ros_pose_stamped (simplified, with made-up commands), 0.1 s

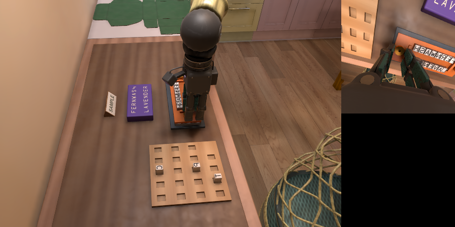R 651 81 60, 0 1 -100, 27 -96 0, 27. Camera 630 606 555, 11 -71 -70, -99 -16 1
pose: {position: {x: 0.6511, y: 0.0814, z: 0.0598}, orientation: {x: -0.991, y: -0.137, z: -0.002, w: 0.002}}
gripper: {position: 0.0275}

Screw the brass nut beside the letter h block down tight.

pose: {position: {x: 0.6514, y: 0.0807, z: 0.0595}, orientation: {x: -0.985, y: -0.172, z: -0.002, w: 0.002}}
gripper: {position: 0.0115}
